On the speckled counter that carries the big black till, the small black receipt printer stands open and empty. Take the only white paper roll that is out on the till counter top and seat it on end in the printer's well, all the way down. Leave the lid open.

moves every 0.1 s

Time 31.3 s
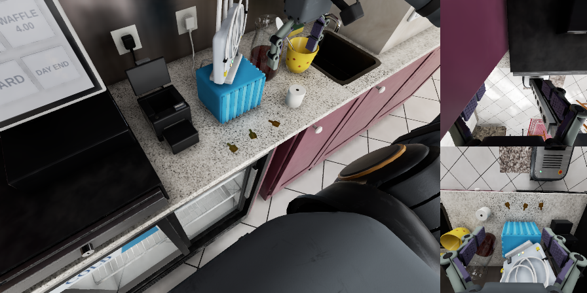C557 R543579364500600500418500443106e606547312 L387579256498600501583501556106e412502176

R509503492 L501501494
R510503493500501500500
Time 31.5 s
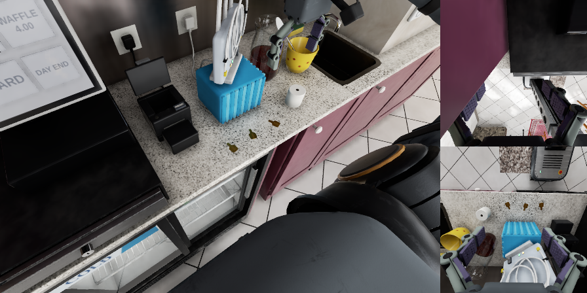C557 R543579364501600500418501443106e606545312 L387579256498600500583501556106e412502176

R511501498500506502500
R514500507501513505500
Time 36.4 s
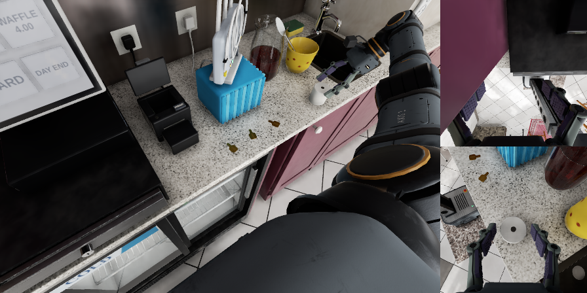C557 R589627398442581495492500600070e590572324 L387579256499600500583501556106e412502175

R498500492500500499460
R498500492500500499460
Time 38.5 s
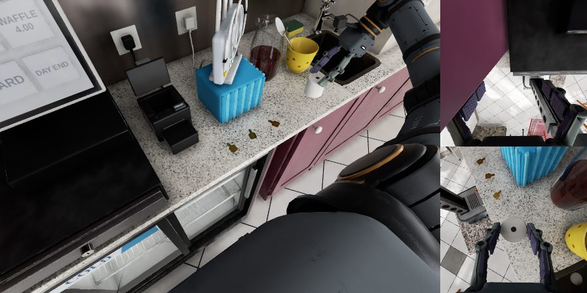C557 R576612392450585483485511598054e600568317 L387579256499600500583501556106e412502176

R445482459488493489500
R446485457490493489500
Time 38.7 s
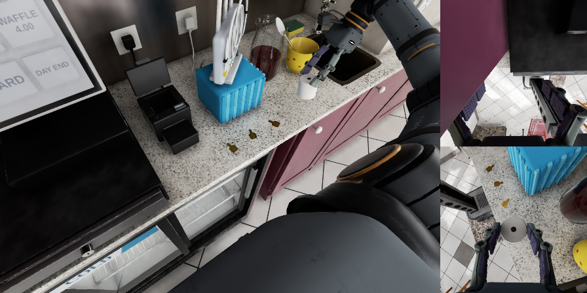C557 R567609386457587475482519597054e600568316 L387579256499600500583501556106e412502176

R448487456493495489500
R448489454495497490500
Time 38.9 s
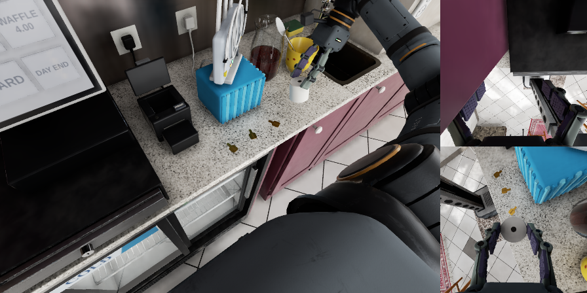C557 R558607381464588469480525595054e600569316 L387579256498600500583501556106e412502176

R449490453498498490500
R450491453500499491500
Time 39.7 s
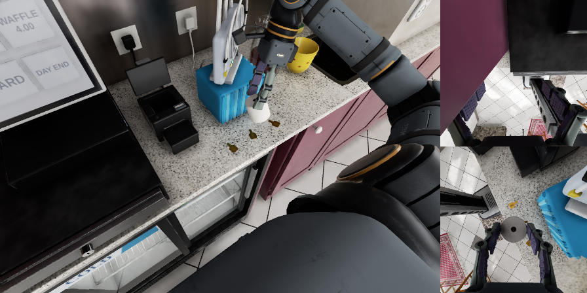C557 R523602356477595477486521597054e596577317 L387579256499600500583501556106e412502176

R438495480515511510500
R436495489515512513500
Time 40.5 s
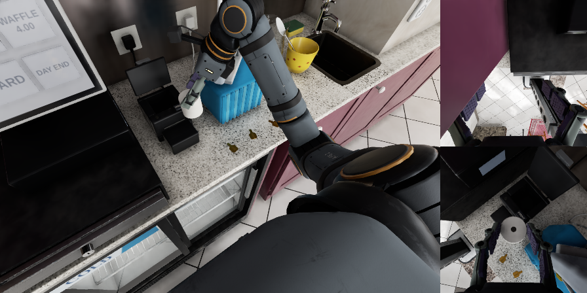C557 R484600357451587507511498599054e555609314 L387579256498600500583501556106e412502176

R445501528502514507500
R451501527501513505500
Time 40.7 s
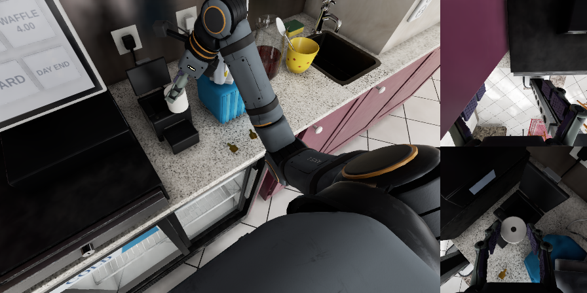C557 R472600362447584513521499598054e542611312 L387579256498600500583501556106e413502176

R460501523501510503500
R470501518501508502500
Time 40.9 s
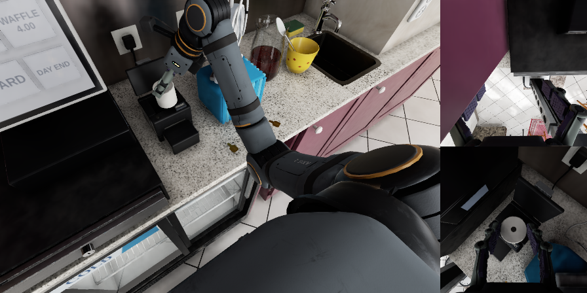C557 R465600366446583516527499596054e533611310 L387579256499600500583501556106e413502176

R482501511
hold
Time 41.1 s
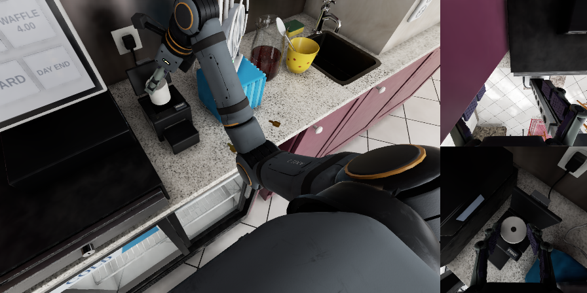C557 R460600369446582518530499595054e528610309 L387579256499600500583501556106e413502175

hold
hold
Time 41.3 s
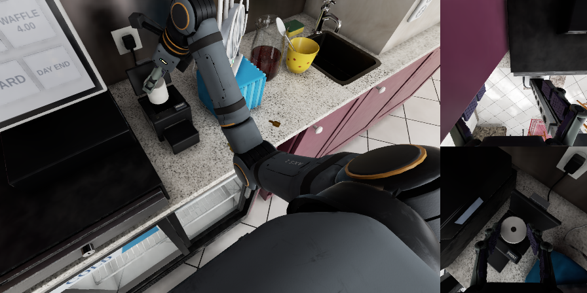C557 R459600369446582519531498595054e527610309 L387579256499600500583501556106e413502175

hold
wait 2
R503500500
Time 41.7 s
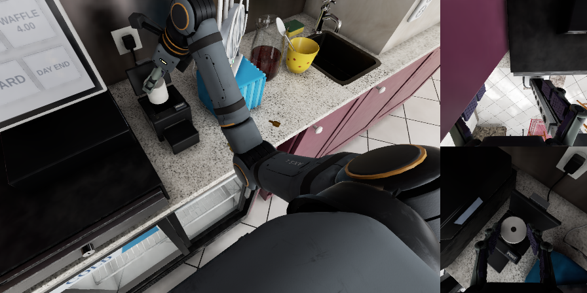C557 R459600369446582519531498595054e527610309 L387579256499600500583501556106e413502175

R504500501
R504501501
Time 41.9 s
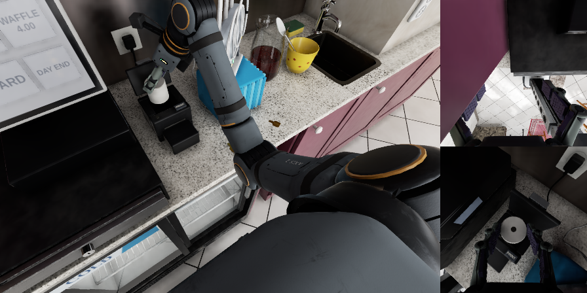C557 R460600370446582519531498595054e527609309 L387579256499600500583501556106e413502175

hold
hold
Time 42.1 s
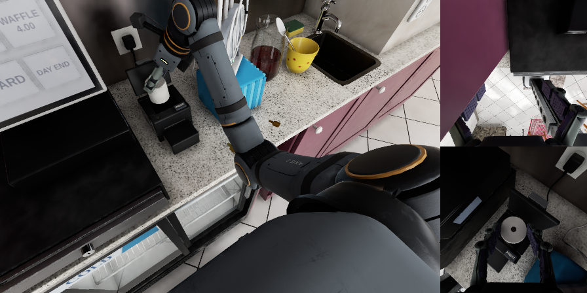C557 R460600370446582519531498595054e527609309 L387579256499600500583501556106e413502175

R502500499
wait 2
R505504498499500501500
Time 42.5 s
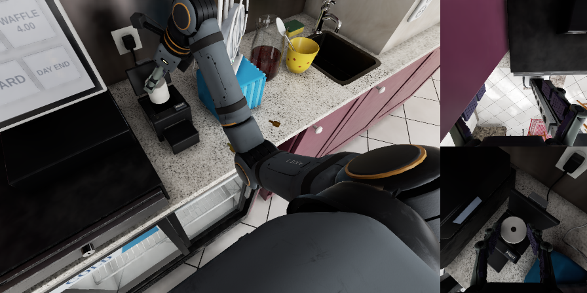C557 R460600370446582519531498595054e528609309 L387579256499600500583501556106e413502176

R507509498
R507517498
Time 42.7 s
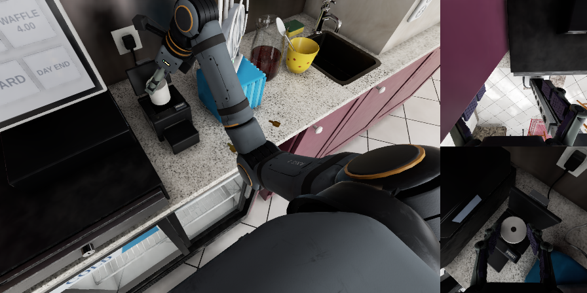C557 R461602370446582518531499595054e529610309 L387579256499600500583501556106e413502176

R506522499
R504526499
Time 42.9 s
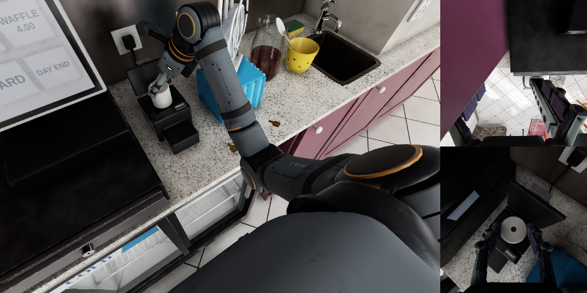C557 R461606370446582518531500595054e531611308 L387579256499600500583501556106e412502175

R503526499500500501500
R502524498
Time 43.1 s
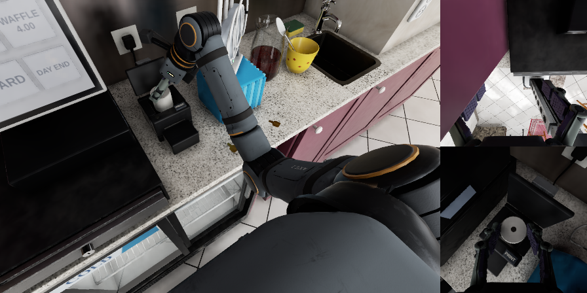C557 R462610370445582518531500595054e532613306 L387579256499600500583501556106e413502175

R502519498
R502514499
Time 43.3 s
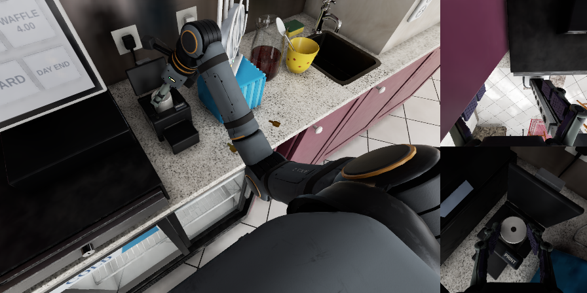C557 R462613369445582518531500595054e534615305 L387579256499600500583501556106e412502175

R502509499
hold
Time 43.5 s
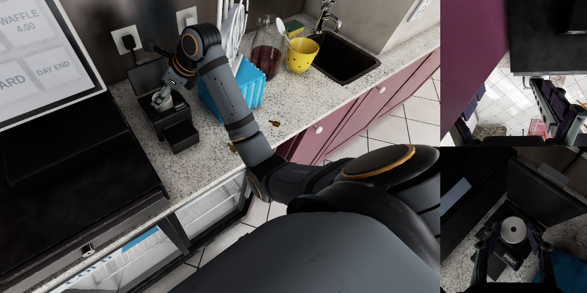C557 R462614369445582518531500595054e534615304 L387579256499600500583501556106e412502176

R502503499500500500510
R502501499500500500507
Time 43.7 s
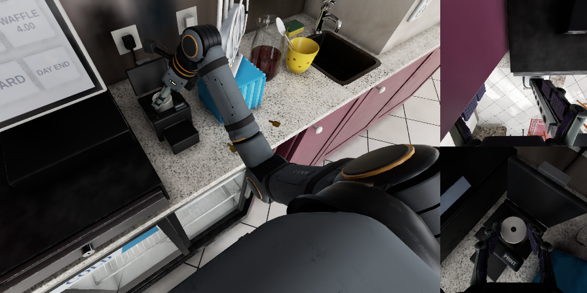C557 R462615369445582518531500595054e534615304 L387579256499600500583501556106e413502176

hold
hold
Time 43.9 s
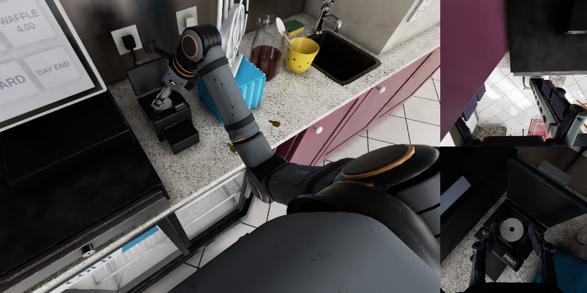C557 R462615369445582518531500595060e534615304 L387579256499600500583501556106e413502176

hold
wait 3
R504485497502500502500
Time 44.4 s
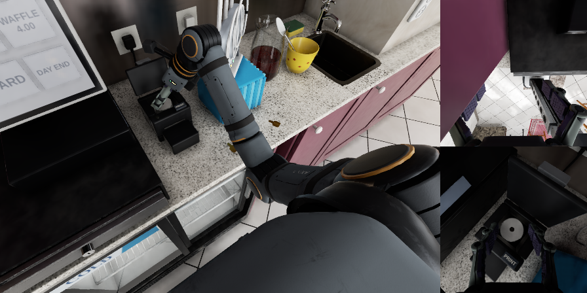C557 R462615369445582518531500595061e534615304 L387579256499600500583501556106e412502176

R506468495504500503540
R509450490506500504540
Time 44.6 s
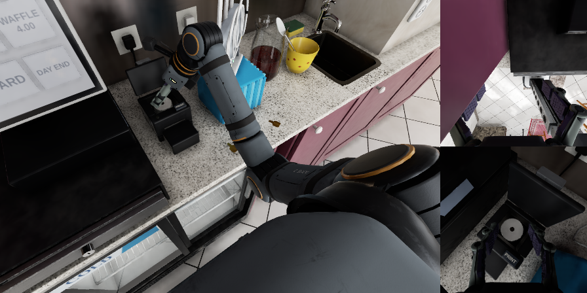C557 R462611369444581519531499595061e535615304 L387579256499600500583501556106e413502175

R511442487507500505540
R511442485507500505538
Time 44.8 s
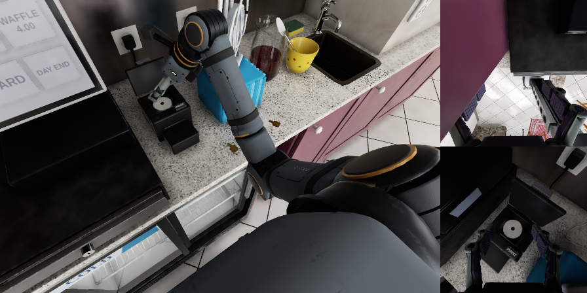C557 R464602367442578522531496595079e535614306 L387579256499600500583501556106e412502176

R511448485506500505500
R509465490504500503500
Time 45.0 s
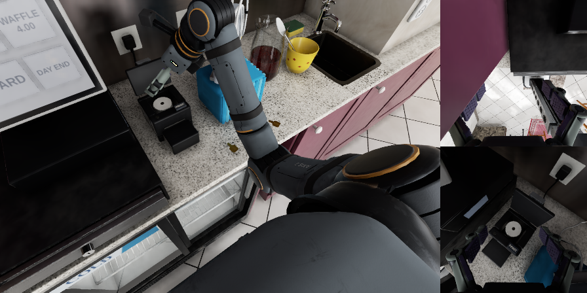C557 R465595365441576525531494595099e535612309 L387579256499600500583501556106e412502176

R506480494
hold
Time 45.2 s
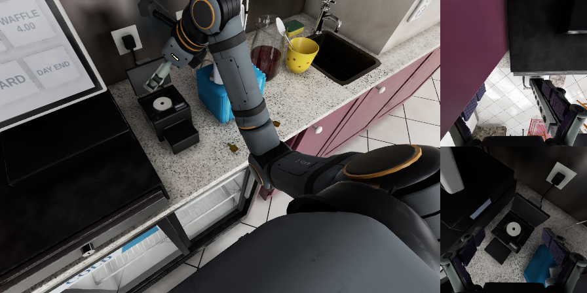C557 R466589364439575527531492595106e535611310 L387579256499600500583501556106e412502176

hold
hold
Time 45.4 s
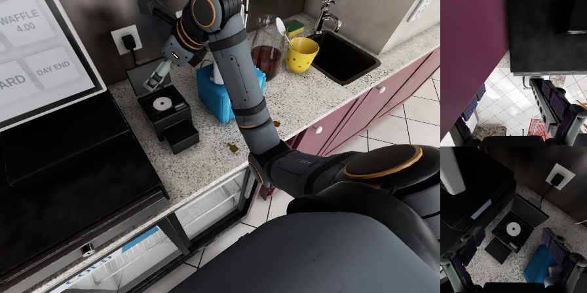C557 R466588364439575527531492595106e535611311 L387579256499600500583501556106e412502176

R502500499
hold
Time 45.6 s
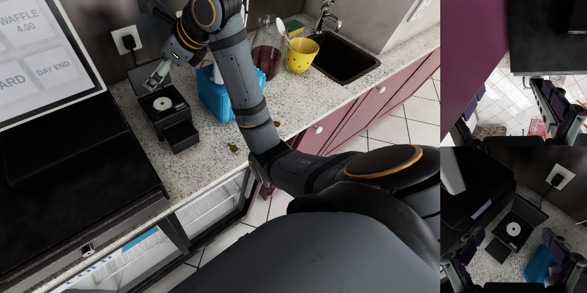C557 R466588364439575527531492595106e535611311 L387579256499600500583501556106e412502176

hold
hold
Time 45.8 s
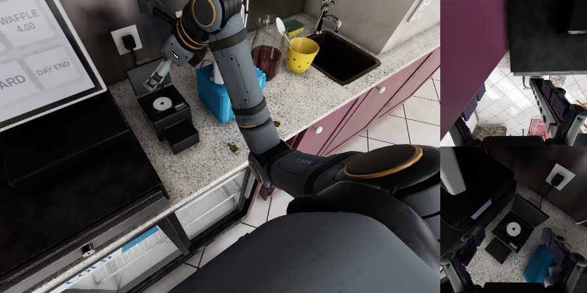C557 R466588364439575527531492595106e535611311 L387579256499600500583501556106e412502176

hold
hold
